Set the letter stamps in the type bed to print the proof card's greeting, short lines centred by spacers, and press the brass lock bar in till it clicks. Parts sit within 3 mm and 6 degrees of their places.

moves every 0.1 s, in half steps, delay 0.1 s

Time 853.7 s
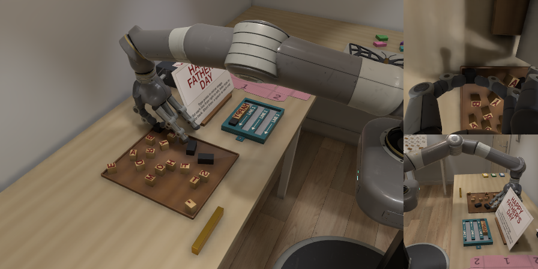C539 R466667471512599503586491450017t500478657i530621661m500518659r470620661e525572402

Ri500492506r500492506
Ri500492505r500493505
Ri500497502r500493504
R500492500i500496502
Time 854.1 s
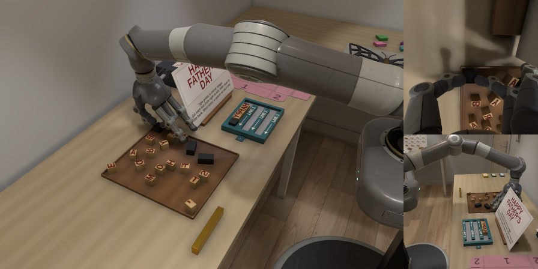C539 R466667471512599503586491450017t500478658i530610668m500518660r470611668e525572402

R500478500i500495503r500496502
R502458501
R500442500
R500428500
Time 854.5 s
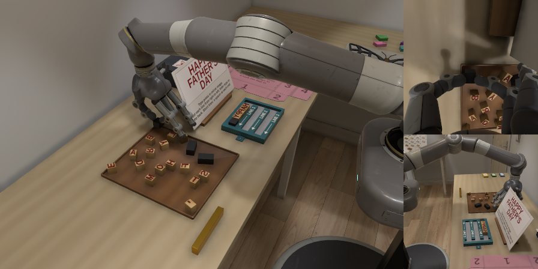C539 R466661471512599503586491450017t500478658i530606670m500518660r470606670e526569401

R500416500
R502410501
R500408500
R500410500
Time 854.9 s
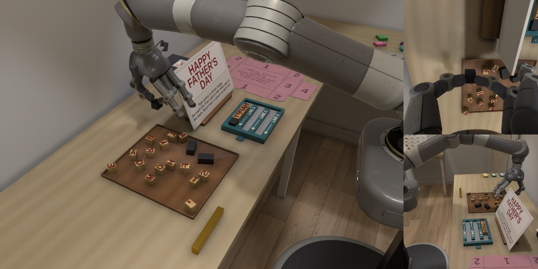C539 R466639470511599503586492450016t500478658i530606671m500518660r470606670e530559402

R502414501
R504424501
R509434499
R538452491
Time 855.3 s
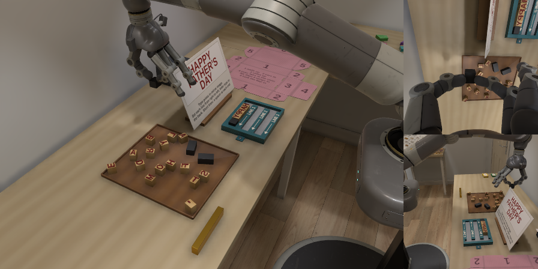C539 R467622470512599503586492450016t500478658i530606671m500518660r470606670e534552403

R575468482499500497500
R604482476497500497500
R618494479497500495500
R628504482498500493500e551440445
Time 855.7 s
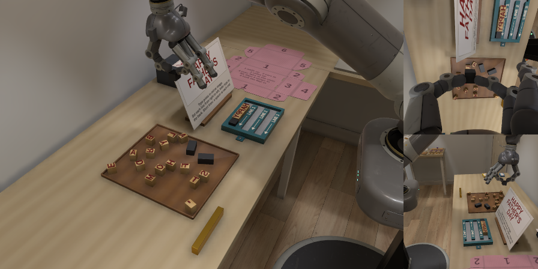C539 R488618466513599502586490450016t500478658i530606671m500518660r470606670e544537391

R638510487496500492500e554444454
R644520495496500492500
R635532509496500492500
R619542523496500492500t500503499r500499501
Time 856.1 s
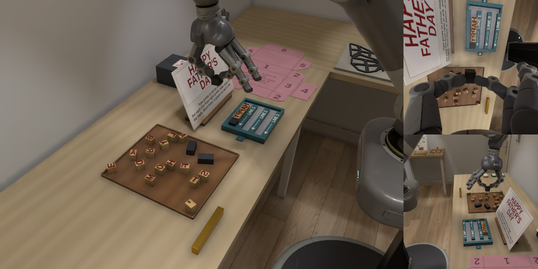C539 R518622465516599500586486451016t500478658i530606671m500518660r470606670e555526384

R599552538497500491500
R584558552497500491500
R565564565498498493500
R549566578498498493500
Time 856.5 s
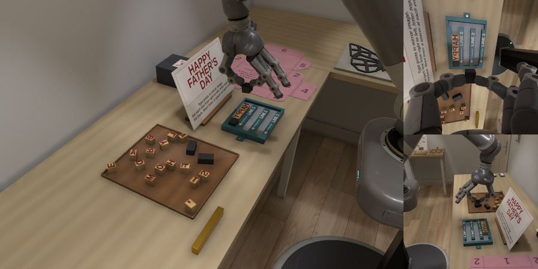C539 R537635476521598497585480452016t500478658i530606671m500518660r470605671e552528393

R530566591498500493500
R514566595497500495500
R504562587499500497500
R497556570501500498500
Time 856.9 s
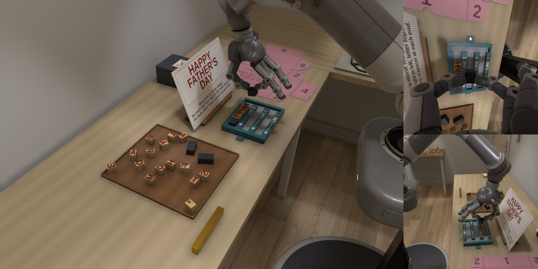C539 R541647494526596494584475453016t500478658i530606671m500518660r470605671e544537407

R494548540
R495538515
R497524503
R498514499
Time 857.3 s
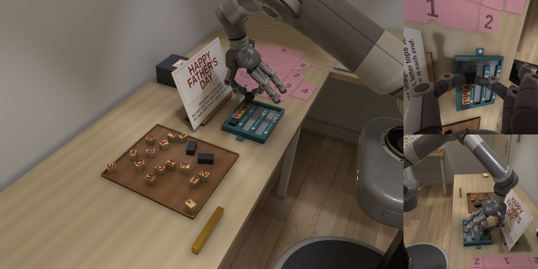C539 R541657501527596494584474452016t500478658i530606671m500518660r470605671e539547418

R498506499
hold
hold
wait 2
R498506499
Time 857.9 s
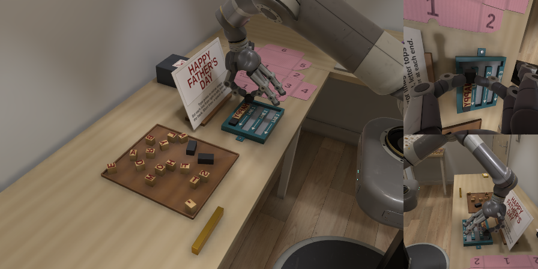C539 R541659501526596495584475452016t500478658i530606671m500518660r470605671e538548418

R497514501
R499516502
R500514500
R500512500
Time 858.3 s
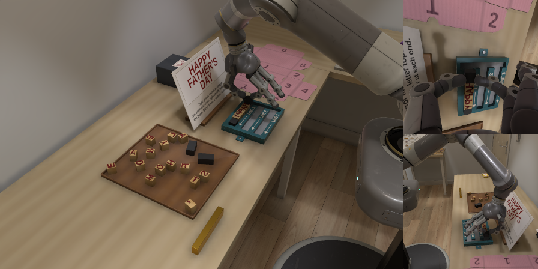C539 R540662502526596495584475452016t500478658i530606671m500518660r470605671e538550419

R498508499
R497504501502498501500
hold
R500500500505500506500
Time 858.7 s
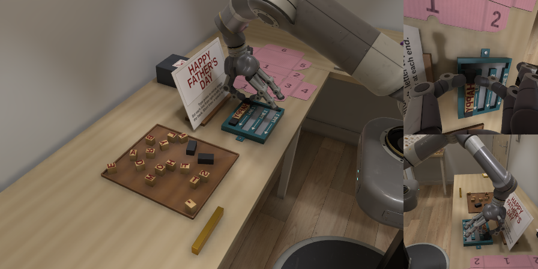C539 R540663502526596496585475453016t500478658i530606671m500518660r470605671e537551419

R503502499507502511500
R503504497507500513500
R503504497507500513500
R503506497507500513500
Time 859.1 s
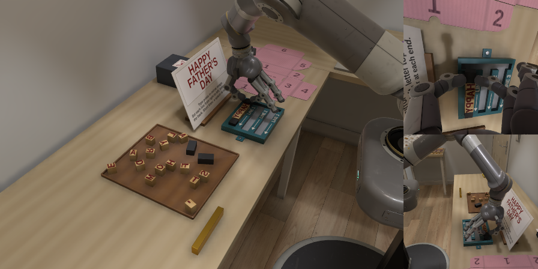C539 R540664501519598500586484452016t500478658i530606671m500518660r470605671e539547417

R503506497507500513500
R502506494505500510500
R500506494504500508500
R499504496503500503500
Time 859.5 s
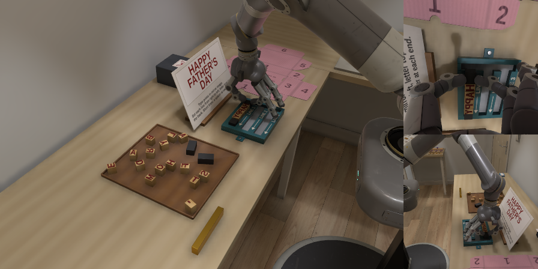C539 R540665500510599504587494451016t500478658i530606671m500518660r470605671e542542415

hold
hold
hold
Rt500502499m500498499
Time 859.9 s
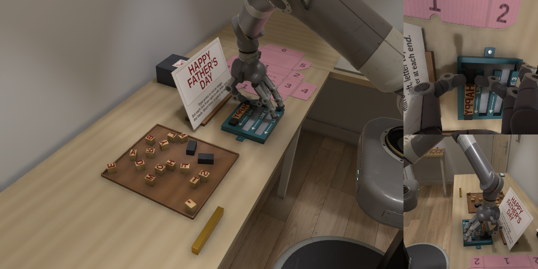C539 R540665500510599505587494451016t500478658i530606671m500518660r470605671e542542415

R500498500t500501500m500499500
Rt500498500m500502500
R500496500t500497500m500503500
R500486500t500496500m500504500
R501472498t500498500i500509494r500509494
R499456491i500514491r500514490
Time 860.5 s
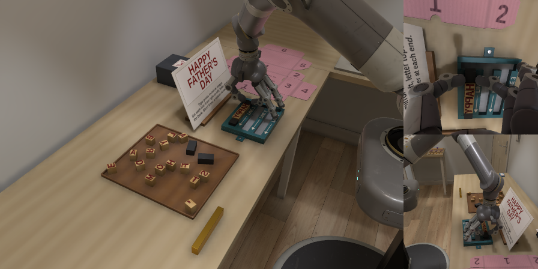C539 R540663500510599505587494451022t500476658i530606671m500521660r470605671e543541414

R492446481499498502500i500514490r500515489
R477450453497492501500i500510492r500511492
R463462425496488501500i500505495r500507495
R447480401496488501500i500503497r500503497
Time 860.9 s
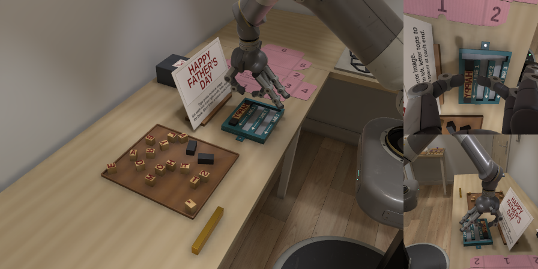C539 R537653493508600505589495455024t500475658i530619662m500522661r470623659e547533404

R435494393496486501500i500503497r500501499
R428500395496484501500i500506495r500502498
R421500397496484501500r500505496
R414502401496484501500i500508493r500504496
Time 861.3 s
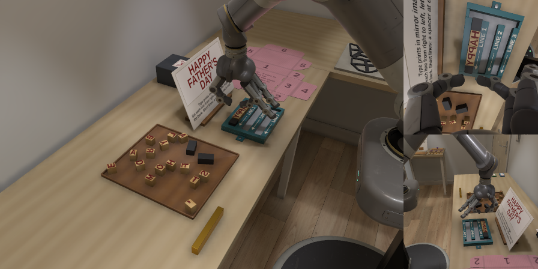C539 R522651470507600503593495465024t500475658i530620661m500522661r470622659e550530388

R408504408494484500500i500503497r500502498
R405506417493484502500
R406508426495486503500
R423508444497490501500
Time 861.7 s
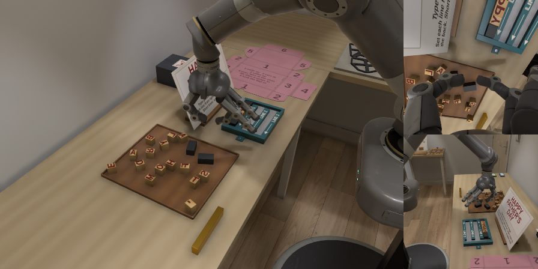C539 R504652452506600500597494475024t500475658i530624657m500522661r470625657e548533381

R445508462497492501500
R472506483
R491502495
hold
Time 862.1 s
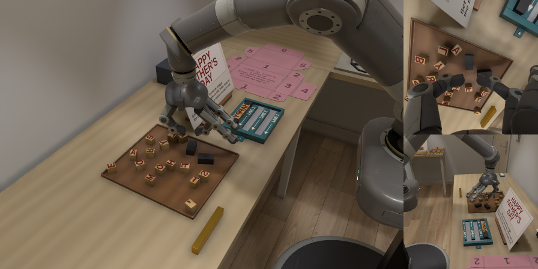C539 R492653442506600499598494481024t500475658i530624657m500522661r470625657e545537378

R499500502
hold
hold
hold
R503510505
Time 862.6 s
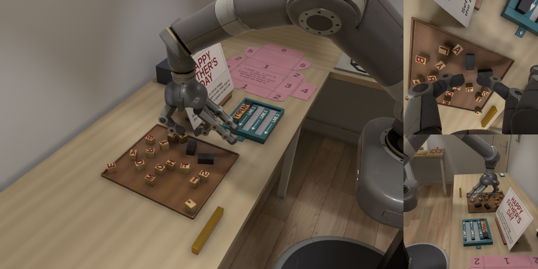C539 R492653442506600499598494481024t500475658i530624657m500522661r470625657e545537378

R503522509498498499500
R504536514
R505546516
R505548512
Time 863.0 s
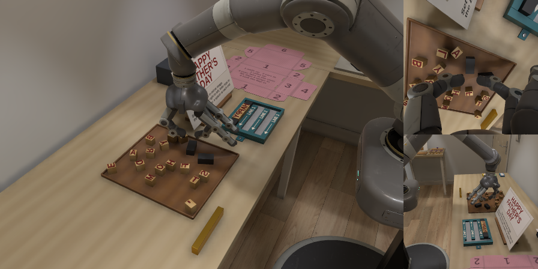C539 R492659445506600498598493482024t500475658i530624657m500522661r470625657e542541381

R502542507
R501526504
R501512503t500504500m500495500
Rt500505500
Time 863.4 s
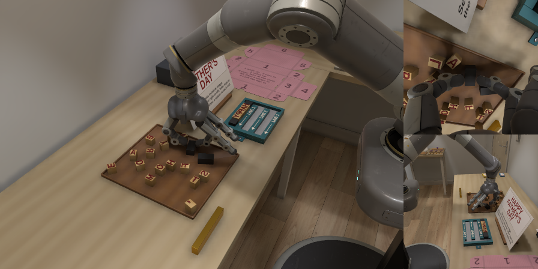C539 R493667446506600498598493482024t500475658i530624657m500522661r470625657e539544382

R501500498t500505500m500494500
Rt500499500m500499499
Rt500500499i500498502m500496498r500497502
Rt500501498i500493506m500496497r500493506
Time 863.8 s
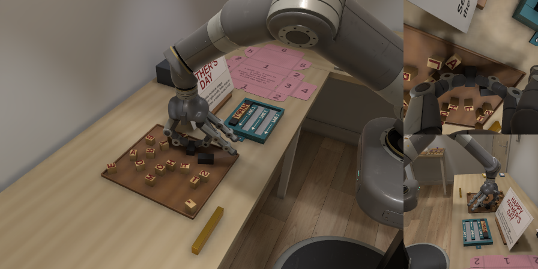C539 R493667446506600498598494482017t500478658i530624657m500518661r470625657e539544382

Rm500496498r500493506
Rt500503499i500492506r500492506
Ri500492506r500492506
R500498500i500492506r500492506
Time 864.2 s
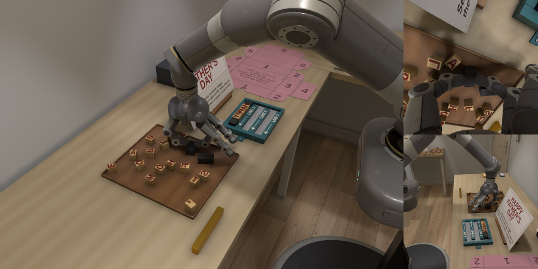C539 R493667446506600498598494482017t500478658i530616664m500518660r470616664e539544382

R500484500t500502499i500492505r500492505
R500464500
R502444501
R506434502i500498501r500498501
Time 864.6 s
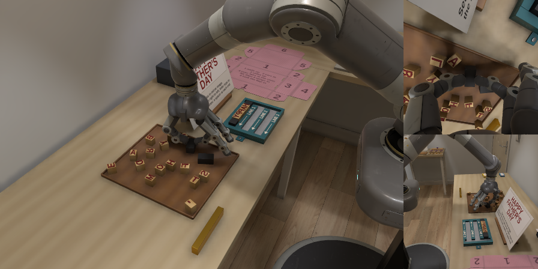C539 R493662446506600499598494482016t500478658i530607670m500518660r470607670e542540381

R524442510499504497500
R548456520499508496500
R582478532499514491500
R608494543497520489500
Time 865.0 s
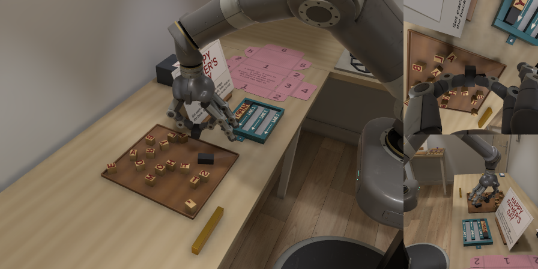C539 R498651448507600498598493479016t500478658i530606670m500518660r470606670e547534381

R620506551496522486500
R625512550496522486500e506488540
R623518550495522488500e503494545
R617522548495522488500
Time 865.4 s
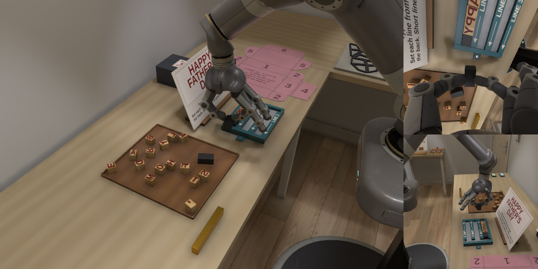C539 R527652460516598493591483462016t500478658i530606670m500518660r470606670e550530390

R591524537495516490500
R562524524496510492500
R532520512499506496500
R511512504
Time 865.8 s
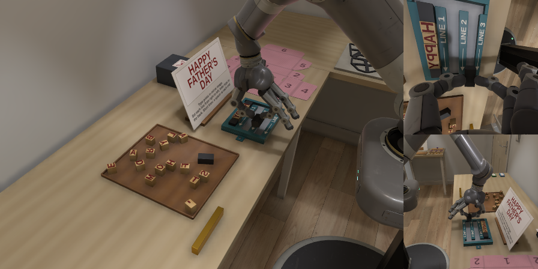C539 R546657467521597488585476453016t500478658i530606670m500518660r470606670e547532397

R502506501
hold
hold
hold
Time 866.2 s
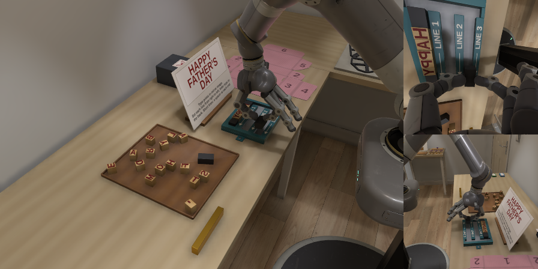C539 R546658467521597488585476453016t500478658i530606670m500518660r470606670e547533397

hold
R500506500501500498500
R502514501
R500516500
R500514500
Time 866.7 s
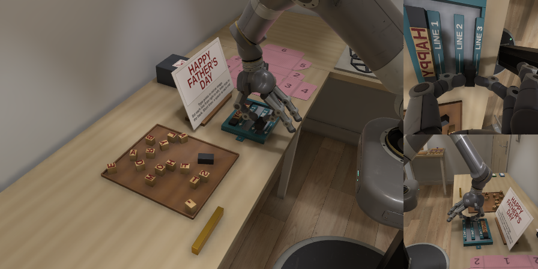C539 R546660467522597488585475453016t500478658i530606670m500518660r470606670e545535398

R500512500
R500510500
R499504502
R497500501501502503500
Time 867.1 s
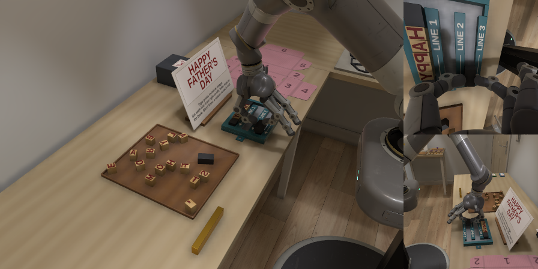C539 R546663467522597488585475453016t500478658i530606670m500518660r470606670e544536398

R498500499504502508500
R503502499507500511500
R503504499507500511500
R503504497507500513500
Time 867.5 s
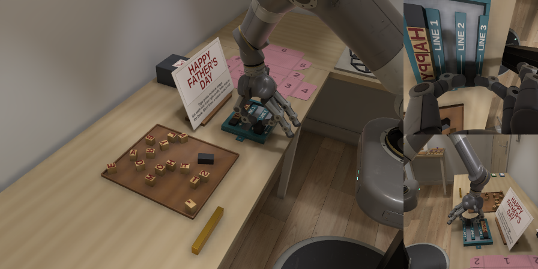C539 R546663467517598491585480452016t500478658i530606670m500518660r470606670e546534397

R503506497507500513500
R503506497507500511500t500503498m500496499
R502506494505500510500
R502506494504500508500
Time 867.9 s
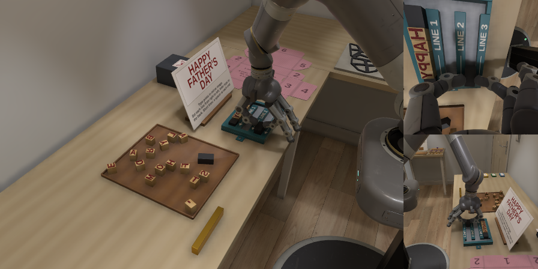C539 R546665467508600496587491451016t500478658i530606670m500518660r470606670e551529397

R501502498503500505500t500503499
R499502497
hold
hold
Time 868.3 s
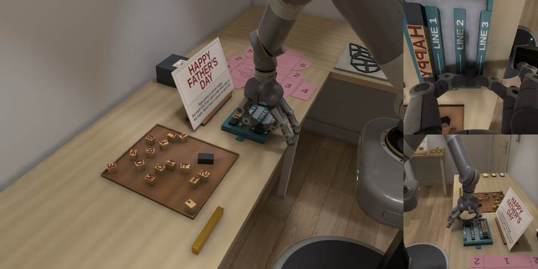C539 R546665466504600498587495451016t500478657i530606670m500518661r470606670e552528397

hold
R500500500t500501499m500498499
R500498500t500500499m500499500
Rt500498500m500502500
R500496500t500497500m500503500
R500486500i500502499m500505500r500502499
